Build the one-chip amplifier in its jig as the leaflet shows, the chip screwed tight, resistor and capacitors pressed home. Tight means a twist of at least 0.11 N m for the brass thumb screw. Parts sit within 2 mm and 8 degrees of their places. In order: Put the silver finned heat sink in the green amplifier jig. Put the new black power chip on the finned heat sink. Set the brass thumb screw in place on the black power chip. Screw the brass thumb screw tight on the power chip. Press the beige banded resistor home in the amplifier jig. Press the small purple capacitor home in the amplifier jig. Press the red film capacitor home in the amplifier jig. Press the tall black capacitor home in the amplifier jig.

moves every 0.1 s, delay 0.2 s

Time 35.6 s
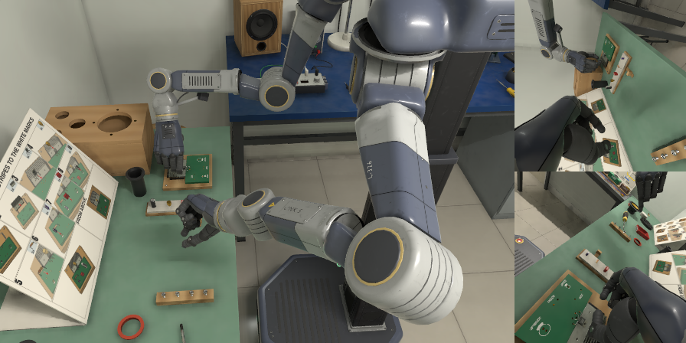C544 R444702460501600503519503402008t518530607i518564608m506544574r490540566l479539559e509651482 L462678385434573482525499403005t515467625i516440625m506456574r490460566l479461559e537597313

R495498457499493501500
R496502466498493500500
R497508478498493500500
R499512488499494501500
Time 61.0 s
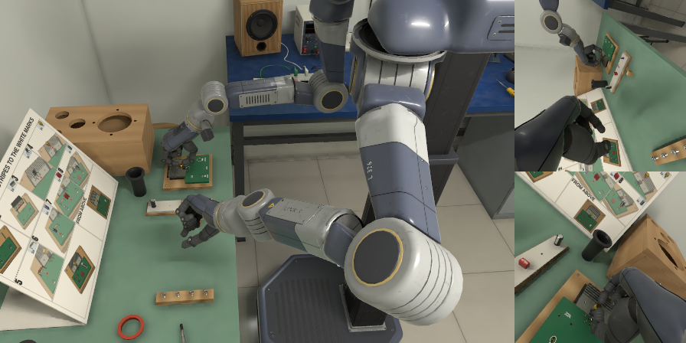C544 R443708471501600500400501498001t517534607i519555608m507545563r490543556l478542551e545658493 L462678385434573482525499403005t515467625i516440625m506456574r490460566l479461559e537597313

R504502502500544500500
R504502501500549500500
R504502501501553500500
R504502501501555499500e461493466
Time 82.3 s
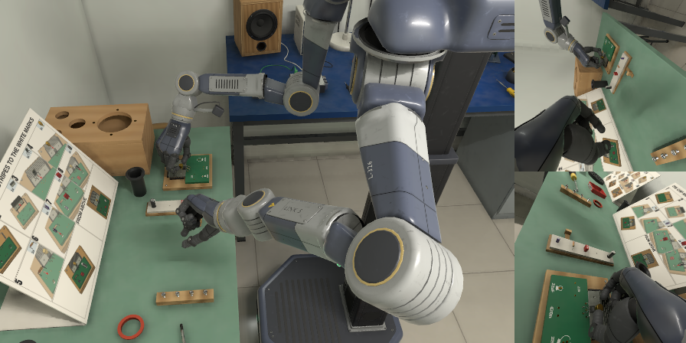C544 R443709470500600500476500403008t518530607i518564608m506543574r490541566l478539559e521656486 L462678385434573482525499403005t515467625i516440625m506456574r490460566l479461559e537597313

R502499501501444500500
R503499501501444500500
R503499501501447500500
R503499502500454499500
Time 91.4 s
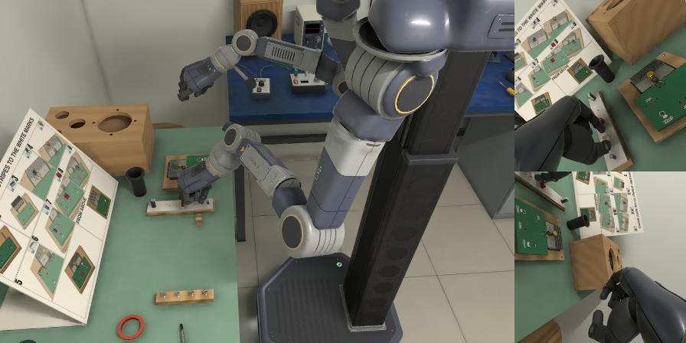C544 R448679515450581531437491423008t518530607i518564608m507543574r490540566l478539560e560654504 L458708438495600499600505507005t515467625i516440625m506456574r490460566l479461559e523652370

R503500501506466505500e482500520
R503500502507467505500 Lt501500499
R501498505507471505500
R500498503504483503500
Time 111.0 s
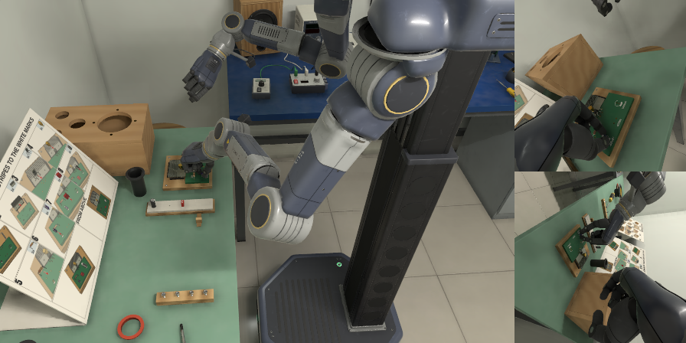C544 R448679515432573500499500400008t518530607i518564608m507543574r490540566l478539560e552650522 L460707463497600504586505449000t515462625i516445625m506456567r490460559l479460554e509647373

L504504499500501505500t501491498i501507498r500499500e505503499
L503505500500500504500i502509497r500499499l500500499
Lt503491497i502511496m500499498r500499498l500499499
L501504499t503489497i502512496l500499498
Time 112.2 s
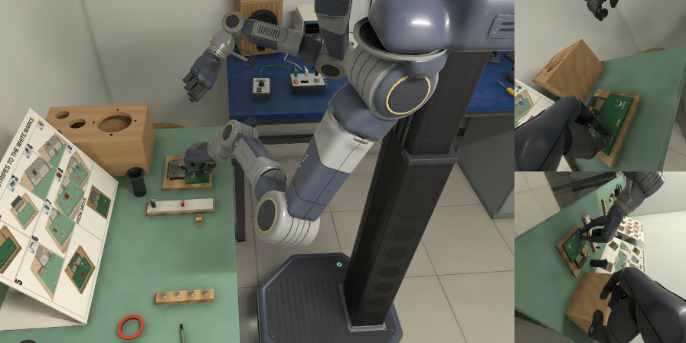C544 R448679515432573500499500400008t518530607i518564608m507543574r490540566l478539560e552650522 L460707463490599505585511448000t514460624i516444626m506455563r489457556l478458551e512648372

Lt500502500i500499499
Lt501504500i500498499
L501502499t501505500i500497500
L501502499t501508500i499496500m500502503r500501502l501502502
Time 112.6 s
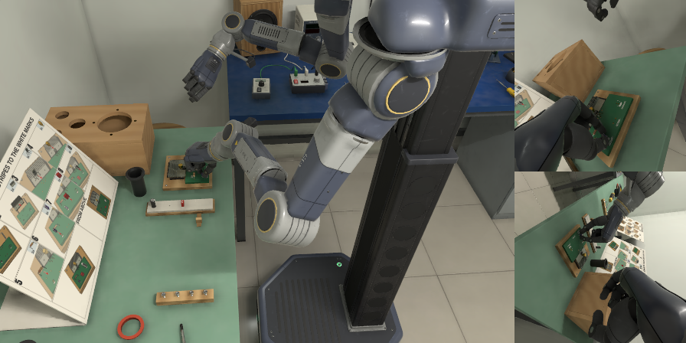C544 R448679515432573500499500400008t518530607i518564608m507543574r490540566l478539560e552650522 L460707463490599505585511448000t514461624i516442625m506455563r489457556l478458551e512648372

Lt501508501i499498500m500501503r501503504l500501503
Lt501508501m500501507r500502506l500502506
L500500499499499498500t501508502m500500505r500501504
L499498499498498495500l500500503
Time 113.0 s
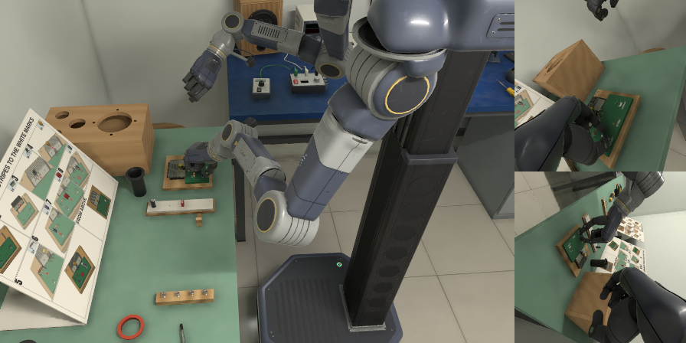C544 R448679515432573500499500400008t518530607i518564608m507543574r490540566l478539560e552650522 L460707463490599505585511448002t514465623i516439625m506456567r490460560l478460555e512648372

L499498499498498496500t501506501m500500502r500500502l501500502
Lt500501500m500500502r500500502
Lt500497500m500500502r500500502
Lt500496500m500500502r500500502l500500501
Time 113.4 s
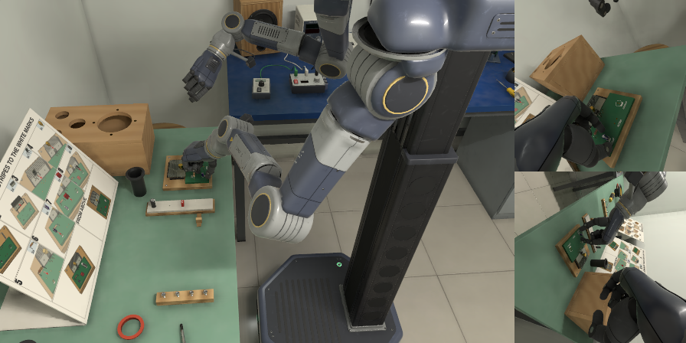C544 R447679515432573500499500400008t518530607i518564608m507543574r490540566l478539560e552650522 L460707463495600502586505450009t515472625i515439625m506457571r490460564l479461559e509647374

Lm500500502
hold
L500499500
hold
L500498499
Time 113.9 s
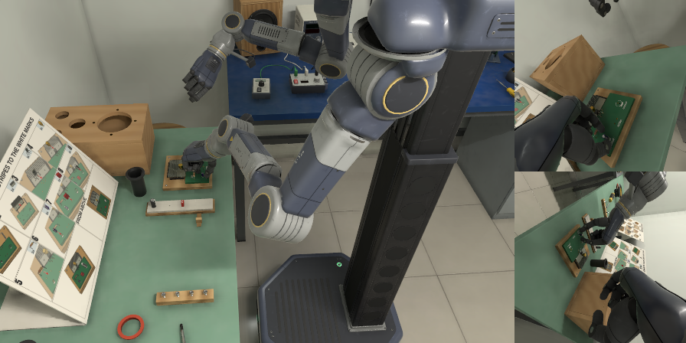C544 R448679515432573500499500400008t518530607i518564608m507543574r490540566l478539560e552650522 L460707463495600502586506450005t516468625i515439625m506457574r490460566l478461560e509647374

hold
L500499499
hold
hold
Lt499494500i500504500
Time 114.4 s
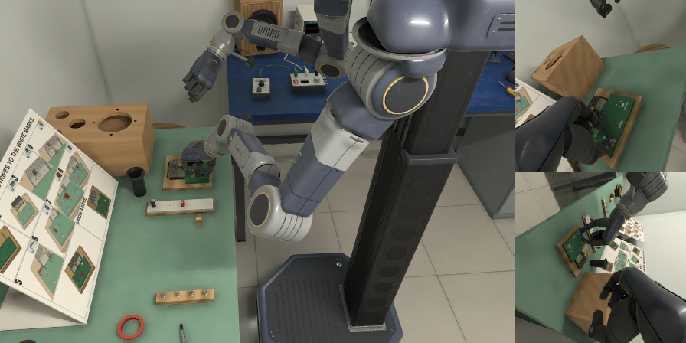C544 R448679515432573500499500400008t518530607i518564608m507543574r490540566l478539560e552650522 L459706463495600502586506450005t516468625i515439625m506457574r490460566l478461560e509647374

hold
Lt500494500i501505500
Lt500500499i500505500
Li500505500
Lt500497499i500501499
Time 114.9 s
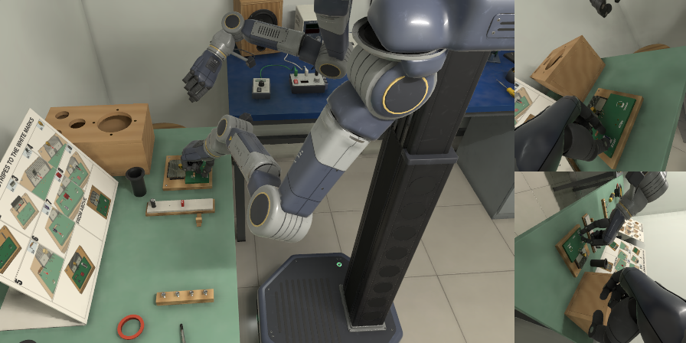C544 R448679515432573500499500400008t518530607i518564608m507543574r490540566l478539560e552650522 L459706463495600502586506450000t515463625i516443626m506457574r490460566l478461560e509647374

Lt501492499i501505498m500500499r500500499l501500499
Lt501491498i501505497m500500497r500500497l501500497
Li501506498
Lm500500497r500500497l501500497
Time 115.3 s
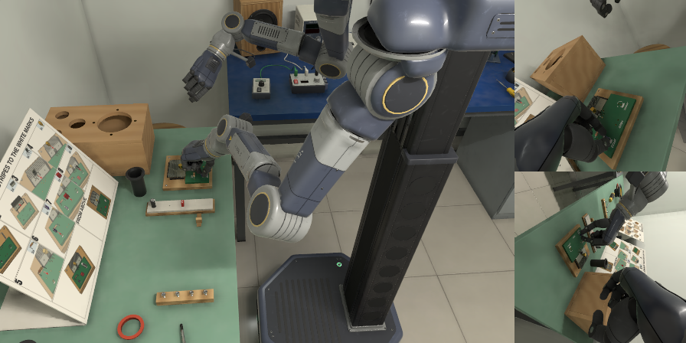C544 R448679515432573500499500400008t518530607i518564608m507543574r490540566l478539560e552650522 L459706463495600502586506450000t515462625i516445625m506457573r490460565l479461559e509647374

Lm500500497r500500497
Li501507498m500500497l500500498
Lt500493498m500500497r500499497l500500498
Lm500500497l500499498
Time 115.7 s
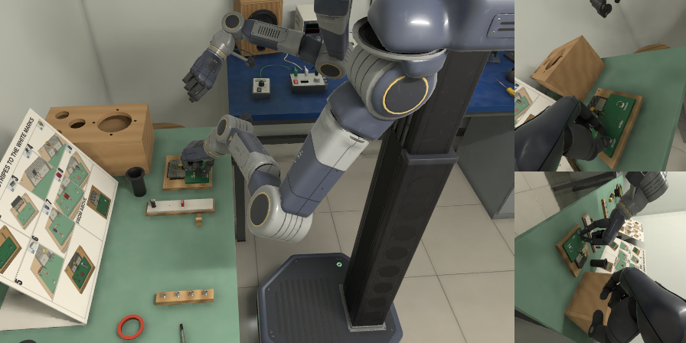C544 R448679515432573500499500400008t518530607i518564608m507543574r490540566l478539560e552650522 L459706463495600502586506450000t515461624i516445625m506456569r490460561l479461555e509647374

L503500499500501502500i501507497m500500497r500499498l500499498
L504500499500500503500t501492497m500500497r500499498
L504500499500500504500t501491497i501508497m500499498l500499498
L504500499500500504500m500499498r500499498
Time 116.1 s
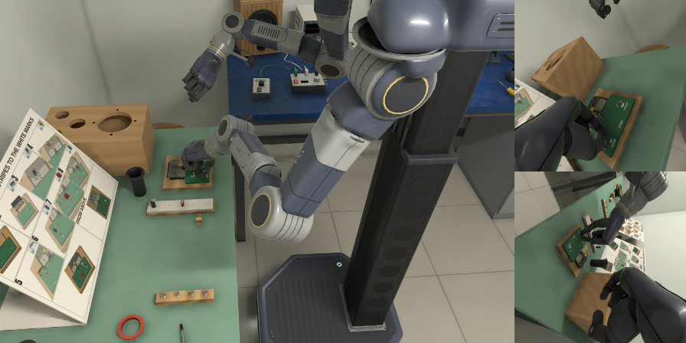C544 R448679515432573500499500400008t518530607i518564608m507543574r490540566l478539560e552650522 L460706463493600502586508450000t515461624i516445625m507456565r490459558l479460553e510647374

L504500499499500504500i502509497l500499499
L504500499499500503500t501490497i502511496r499499499
L503500500500500502500
hold
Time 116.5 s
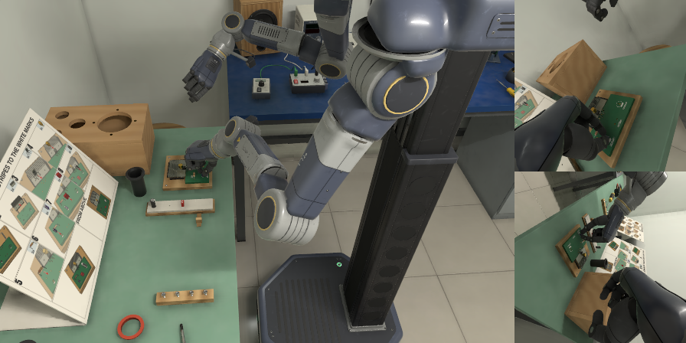C544 R448679515432573500499500400008t518530607i518564608m507543574r490540566l478539560e552650522 L460706463487599501586512450000t515460624i517445625m507455563r490458556l478458551e512648374

Lt501495498i501507498
Lm500500502r500500502l501501501
hold
L501501499
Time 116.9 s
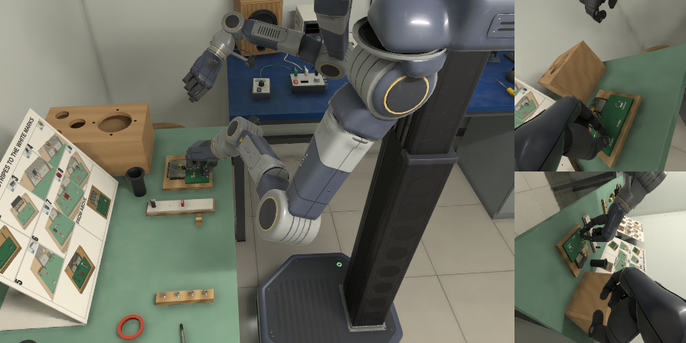C544 R448679515432573500499500400008t518530607i518564608m507543574r490540566l478539560e552650522 L461706464486599502585513450000t515460624i516445625m507455564r489458557l478459551e513649374

Lt501493498m500501502r500501502l500500502
L502502498
Lt501491498i501508497r501500500
Lt502490497i502510496m500500499r500499498l501500499
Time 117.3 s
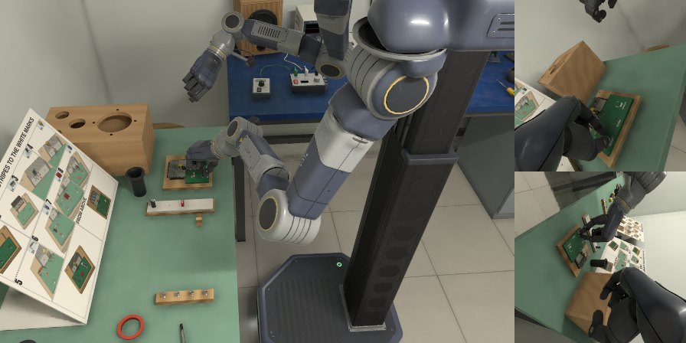C544 R448679515432573500499500400008t518530607i518564608m507543574r490540566l478539560e552650522 L461706463486599502585513450000t515461624i516445626m507456566r490459559l478459554e513649374

hold
L500500499t502490496m500499497r500499498l500499498
L500499499
hold
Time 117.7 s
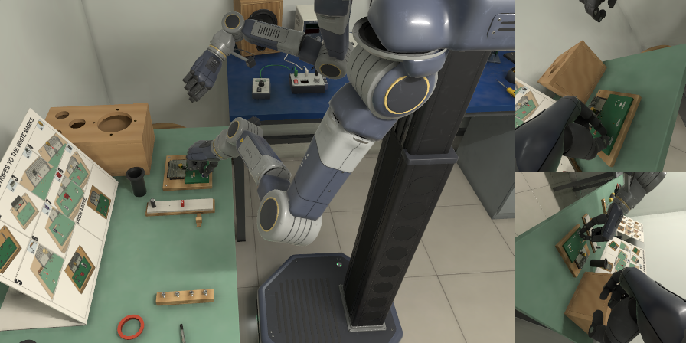C544 R448679515432573500499500400008t518530607i518564608m507543574r490540566l478539560e552650522 L461706463486599502585513450000t515460624i517445625m507456565r490458557l478459552e513649374

L501499499
Lt502494498i500506498
Lt501496499i499504499
Lt501498499i500502499
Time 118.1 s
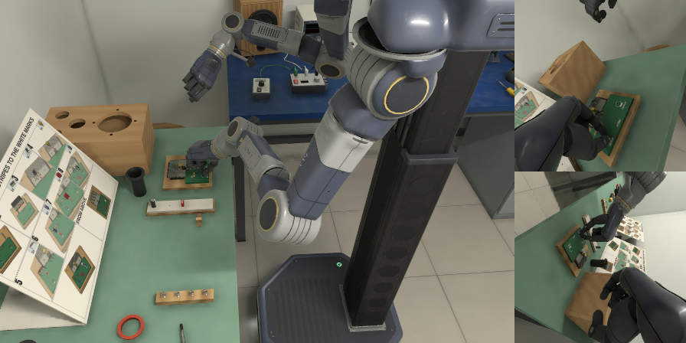C544 R448679515432573500499500400008t518530607i518564608m507543574r490540566l478539560e552650522 L461706463486599502585513450000t515459624i517446625m507455564r490457557l478458552e513649374

Lt500499500i501501500
Lt500501500i501499500
Lt500502500i501498500
Lt500504500i500497500
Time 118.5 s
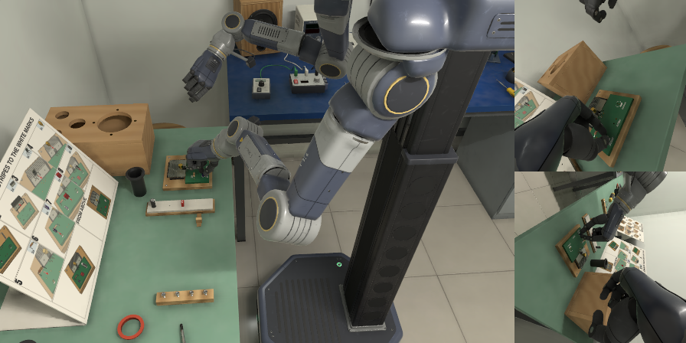C544 R448679515432573500499500400008t518530607i518564608m507543574r490540566l478539560e552650522 L461706463486599501586513450000t515460624i517444626m507455563r490457557l478458552e513649374

Li500497500
hold
Lt500502500i499499500m500501504r500502502l500501502
Lt500502500i499499500m500501507r500502504
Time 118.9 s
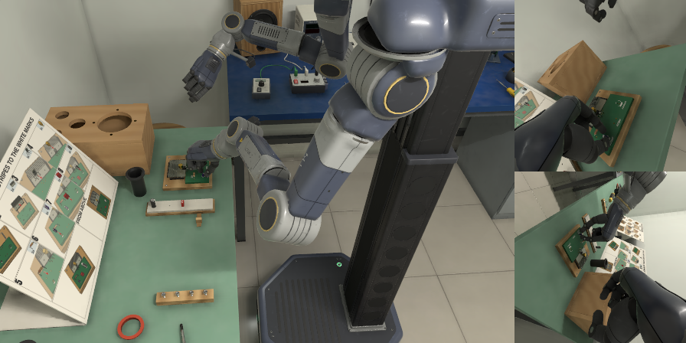C544 R448679515432573500499500400008t518530607i518564608m507543574r490540566l478539560e552650522 L461706463486599501586513450001t515464624i517441625m507455563r490457557l478458552e513649374

Lt500502500i499499500m500502505r500503504l501503504
Lt500502500i499499500m500502504r500501505
Lm500501503r500500504l500500502
Lr500499503l500500502
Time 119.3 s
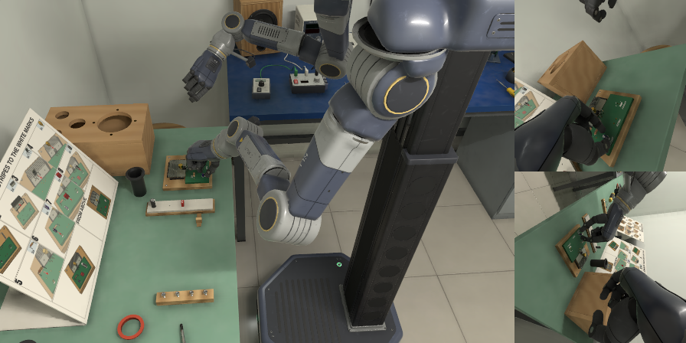C544 R448679515432573500499500400008t518530607i518564608m507543574r490540566l478539560e552650522 L461706463486599501586513450003t515466624i516440625m507458570r490460562l479461556e513649374

L501497499t500505501i499496500m500499502r500500502
L501492499499502501500r500500502l501501502
L500488498497504502500t500503500m499499502l501500502
L500486496495507502500e488492493
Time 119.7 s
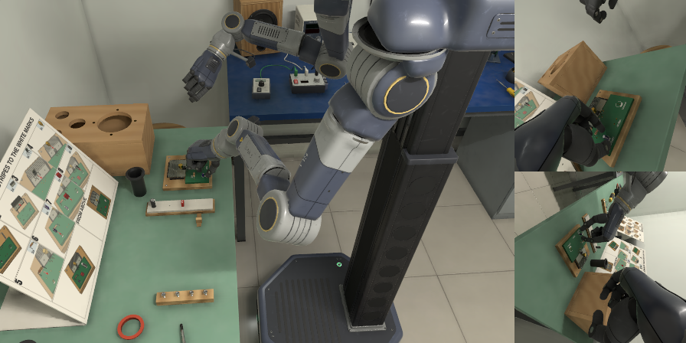C544 R448679515432573500499500400008t518530607i518564608m507543574r490540566l478539560e552650522 L461705463486599501585513449008t515470625i515437625m507457573r490460565l479461558e512649373

L499486492494511504500i500499500e485489489
L495488485492515506500
L493492479489519508500
L491495473488522511500
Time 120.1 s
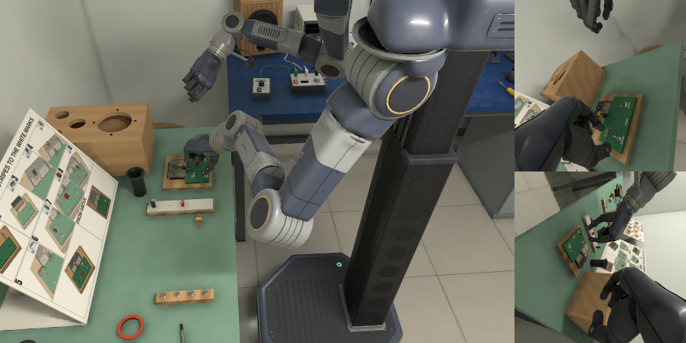C544 R448679515432573500499500400008t518530607i518564608m507543574r490540566l478539560e552650522 L459699460479598494575512435010t515471624i515436625m506457574r490460566l479461559e507644368

L490498470488523512500
L490500468489524513500e485471467
L491502469490523513500
L492504472491521512500
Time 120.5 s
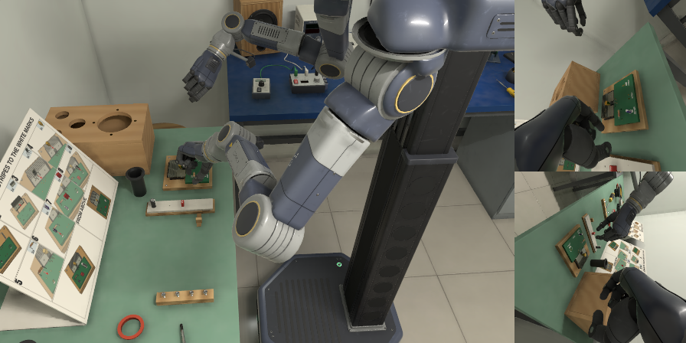C544 R448679515432573500499500400008t518530607i518564608m507543574r490540566l478539560e552651522 L454698447459590488546509412010t515471624i515436625m506457574r490460566l479461559e502634355

L494507478493518511500
L496511485495515510500
L499513492497512507500
L501514496498508505500
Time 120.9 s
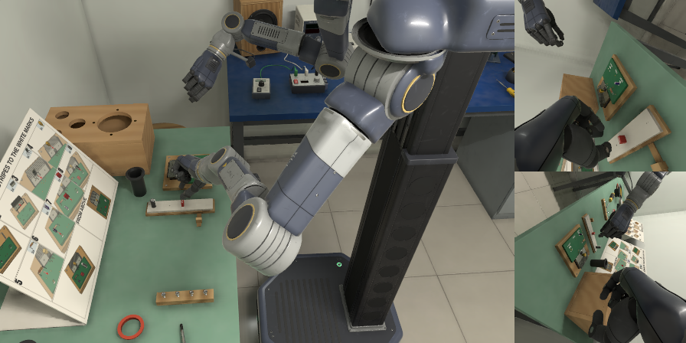C544 R448679515432573500499500400008t518530607i518564608m507543574r490540566l478539560e552651522 L450701438441580493518504402010t515471624i515436625m506457574r490460566l479461559e502628346

L502513499499505504500
L501512499500503502500
L501509499
hold
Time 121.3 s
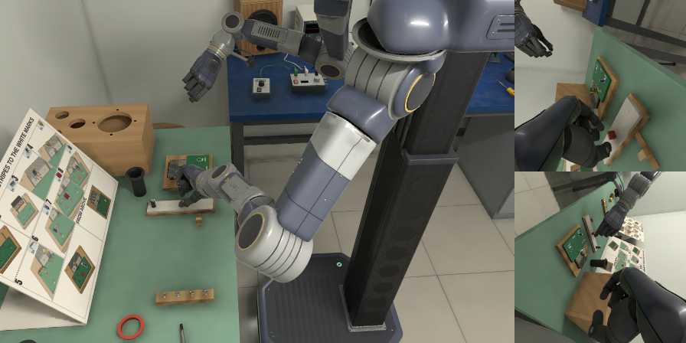C544 R448679515432573500499500400008t518530607i518564608m507543574r490540566l478539560e552651522 L450706437436577497509503400010t515471624i515436625m506457574r490460566l479461559e506632346

hold
hold
Lt500496500i500505500
L500499500
Lt500496500i500505500
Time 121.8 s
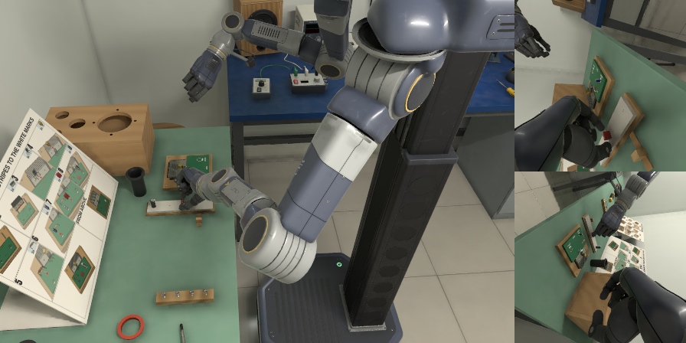C544 R448679515432573500499500400008t518530607i518564608m507543574r490540566l478539560e552651522 L450708437436577497508503400009t515470624i515436626m506457574r490460566l479461559e507633347

Lt500496500i501505500
Lt500496500i501506500
Lt500499500i500503499
Lt501494498i501507497m500500498r500500498l500500499
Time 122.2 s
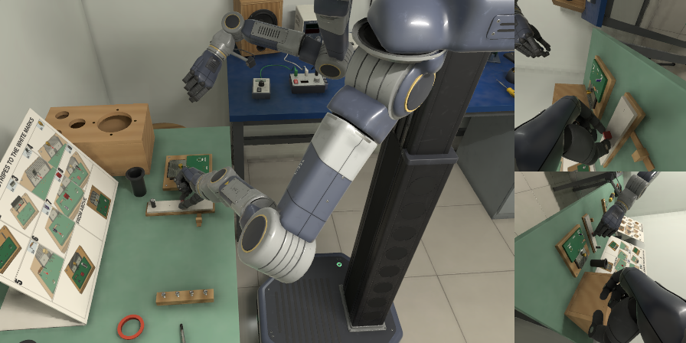C544 R448679515432573500499500400008t518530607i518564608m507543574r490540566l478539560e552651522 L450707437436577497508504400003t515466625i516441626m506457574r490460566l479461559e506633347

Lt502490496i502510495m501500497r500500497l500500497
Lt502489496i502510496
Lt501488497i501511497m500500497r500500497l501500497
Lt501489497m500500497r500500497
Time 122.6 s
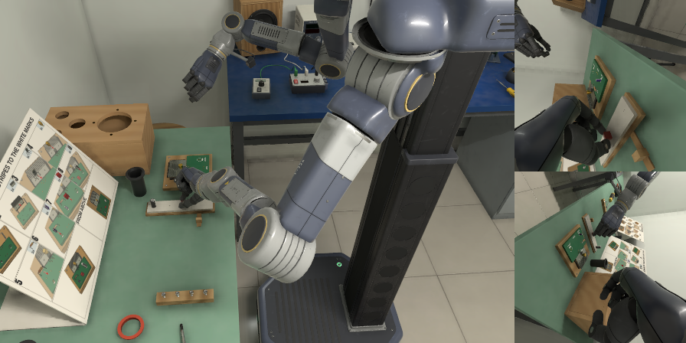C544 R448679515432573500499500400008t518530607i518564608m507543574r490540566l478539560e552651522 L450707437436577497508503400002t515466624i516443625m507456572r490460563l479461557e506633347

Lm500500497l501499498
Lm500500497r500500497l500500498
L501497500
L501491500i502511496m500500497r499500497l500499498
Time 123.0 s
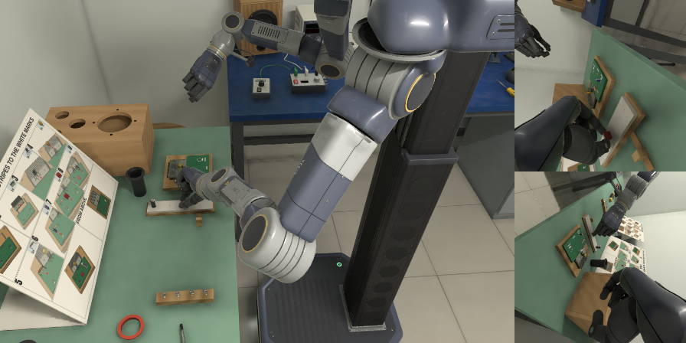C544 R448679515432573500499500400008t518530607i518564608m507543574r490540566l478539560e552651522 L450707437436577497508503400001t515465624i516442626m507456568r491460560l479461554e506633347

L501486501500501501500
L502483503m500500497r500499498
L504484510l500499499
L507487519
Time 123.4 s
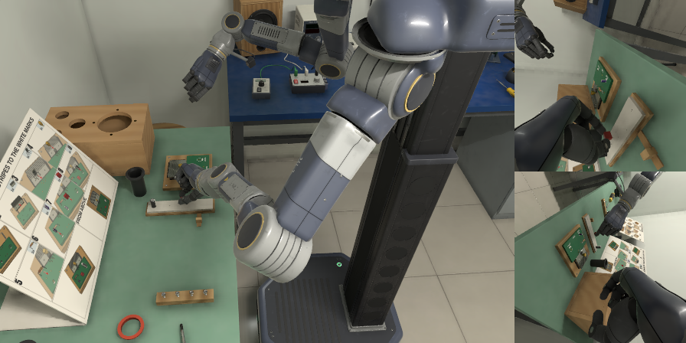C544 R448679515432573500499500400008t518530607i518564608m507543574r490540566l478539560e552651522 L450702438435576498508504400001t515466624i516443626m507456565r490460557l479460552e504629346

L510491529500500501500m500499498r499499499
L513495539e489510529
L514498545500501501500
L515500546r500498499l500499500
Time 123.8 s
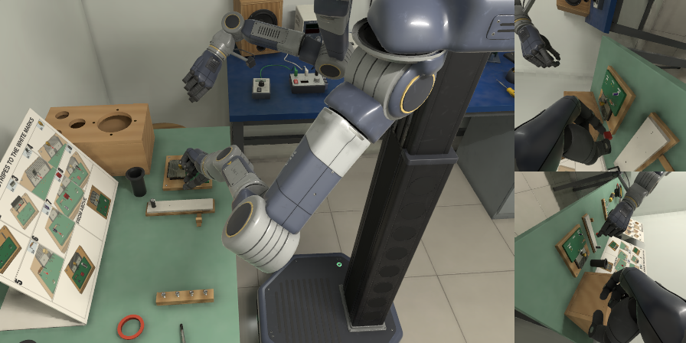C544 R448679515432573500499500400008t518530607i518564608m507543574r490540566l478539560e552650522 L454698450435576498507503400002t515466624i516443626m507455563r490458556l478459551e499631353

L514503541
L512506533501500501500
L508509523
L505511512501501501500
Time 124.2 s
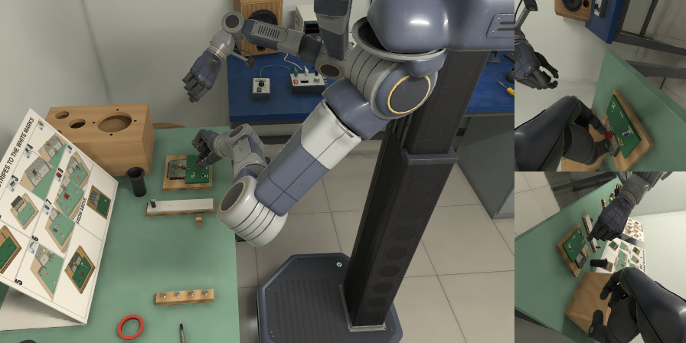C544 R448679515432573500499500400008t518530607i518564608m507543574r490540566l478539560e552650522 L459700468434575498507503400002t515466624i516443626m507455562r490457556l478458551e497637369

L503510504
L502505501
hold
L501500499
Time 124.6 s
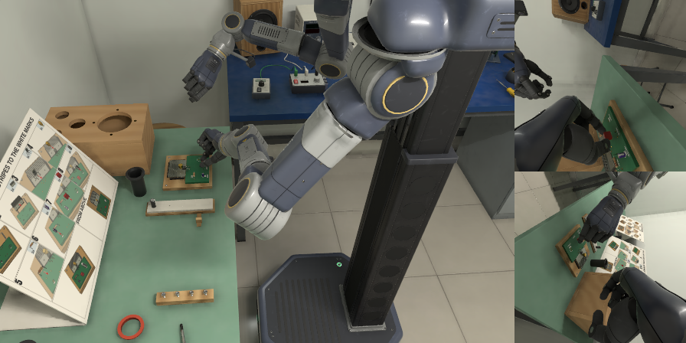C544 R448679515432573500499500400008t518530607i518564608m507543574r490540566l478539560e552650522 L460704472434575499506504400002t515466624i516443626m507455562r490457556l478458551e500640373

hold
L500500499500500499500
L499500500499498497500
L499500500498497495500e489492507
L500502500499497496500
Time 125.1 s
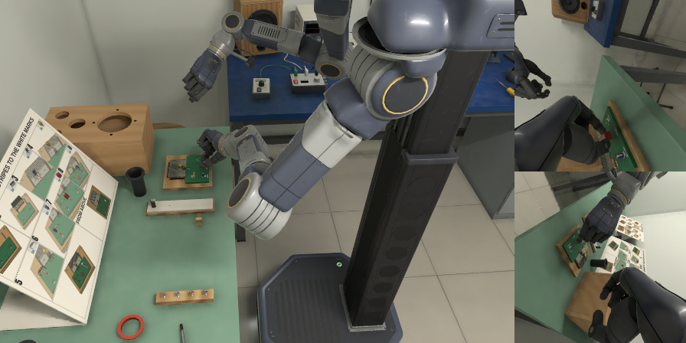C544 R448679515432573500499500400008t518530607i518564608m507543574r490540566l478539560e552650522 L460704472435576498507503400002t515466624i516443626m507455562r490457556l478458551e499639373

L500503499
L501504499
L501504499
L501505499
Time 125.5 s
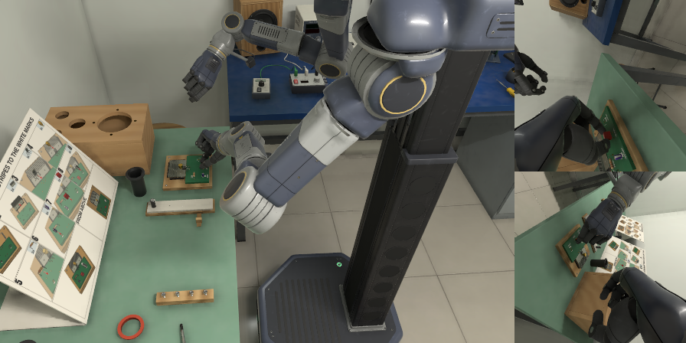C544 R448679515432573500499500400008t518530607i518564608m507543574r490540566l478539560e552650522 L460706472438579495510502401002t515465624i516443626m507455562r490457556l478458551e497638375

L501505499
hold
L501501499
L501499499
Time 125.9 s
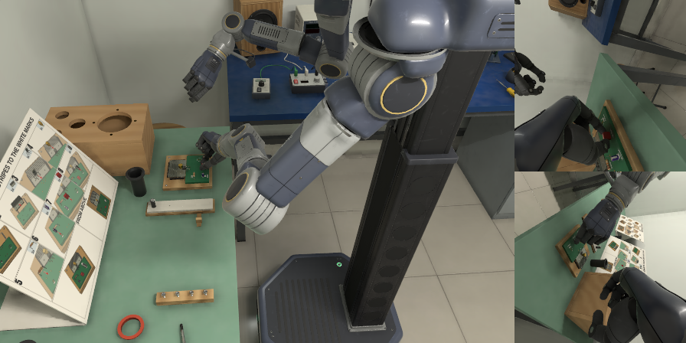C544 R448679515432573500499500400008t518530607i518564608m507543574r490540566l478539560e552650522 L460707472438578496510502401002t514465624i516443626m507455562r490457556l478458551e498639375

L500498499t504489497
hold
hold
Lt502491497i502509497
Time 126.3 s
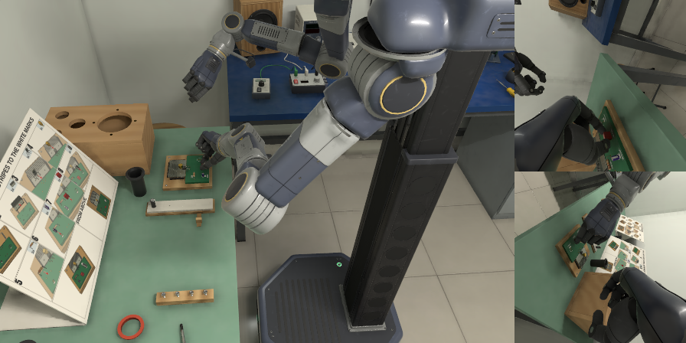C544 R448679515432573500499500400008t518530607i518564608m507543574r490540566l478539560e552650522 L460706472438579496510502401002t515466624i516443626m507455562r490457556l478458551e498639375

Lt501496499i501504499
Lt500501500i500499500
Lt500502500i499498500
Lt500503500i499497500
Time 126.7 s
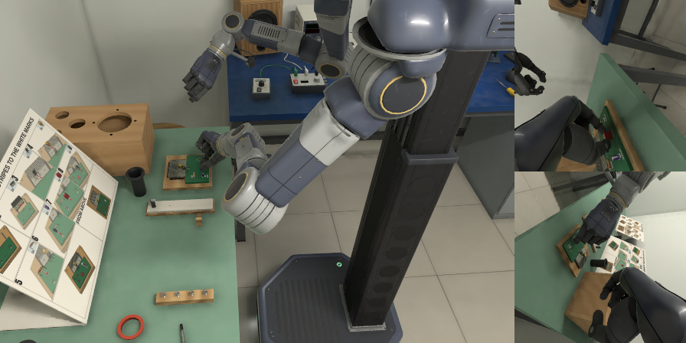C544 R448679515432573500499500400008t518530607i518564608m507543574r490540566l478539560e552650522 L460706472438579496510502401003t515467624i517442626m507455562r490457556l478458551e498639375

Lt500503500i499497500
Lt500502500i499497500m500500501r500500501
Lm500500502r500501502l500500503
Lm500501507r500502506l501502505
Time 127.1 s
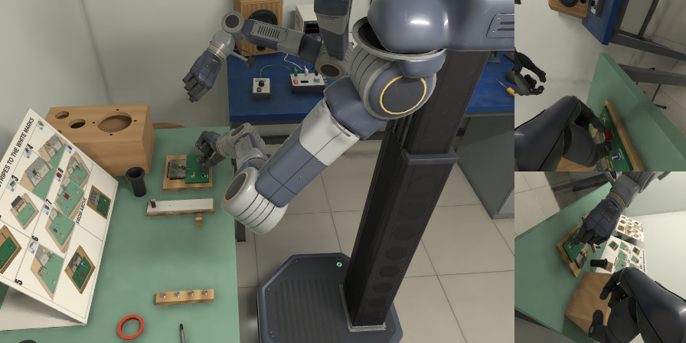C544 R448679515432573500499500400008t518530607i518564608m507543574r490540566l478539560e552650522 L460706472438579496510502401008t515470624i515438626m507455562r490457556l478458551e498639375

Lm500503506r500501503l501503506
Lm500501507r500501506
Lm500500505r500501505l500500502
Lr500502503l500500502
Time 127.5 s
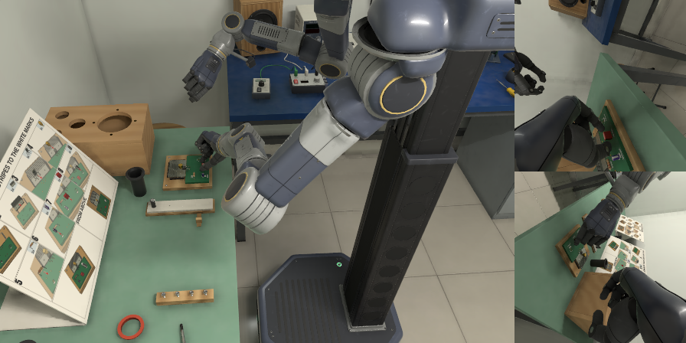C544 R448679515432573500499500400008t518530607i518564608m507543574r490540566l478539560e552650522 L460706472438579496510502401008t515470624i515437626m507458570r490459562l479461557e498639375

L501499499t500501500i500498499m499500502r500500502
L501494499500499500500m499499502r500500501
L500488498500498500500i500498500
L498485496500496500500
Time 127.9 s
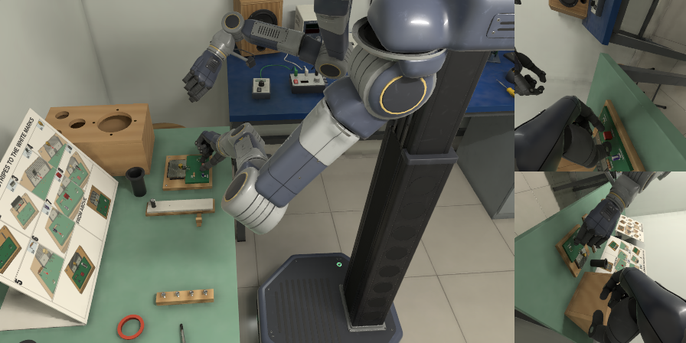C544 R448679515432573500499500400008t518530607i518564608m507543574r490540566l478539560e552650522 L460706472438579495511502401009t515471624i515436625m506457574r490460566l478461559e498639375

L494484491500494500500e495495496
L488486483500494500500e495493489
L481490474500494500500e498493483
L475494467500494500500e500492478
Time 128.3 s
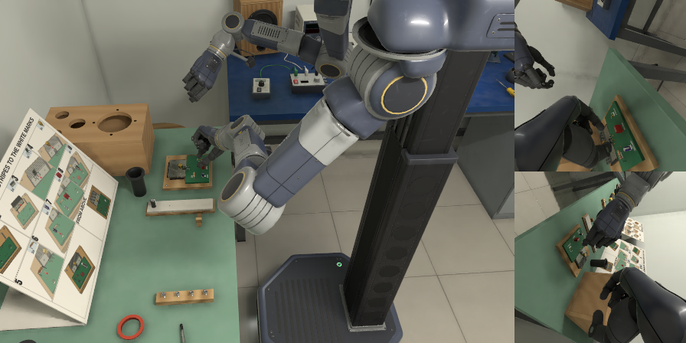C544 R448679515432573500499500400008t518530607i518564608m507543574r490540566l478539560e552650522 L457699468439579491518502402011t515471624i515435626m506456575r490460566l478461559e496637372

L471496463500494500500e500491476
L469497460500494500500e500489475
L469498460501494500500e500488477
L471500463501494500500
